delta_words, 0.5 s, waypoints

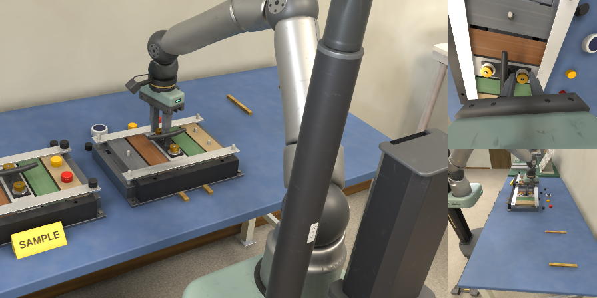R -78 733 1259, 1 100 1, -75 0 67, 29. Base. Camera 1592, 6 52 85, 99 -11 0

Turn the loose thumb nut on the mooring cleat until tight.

R right 0 ccw 59 B500500500
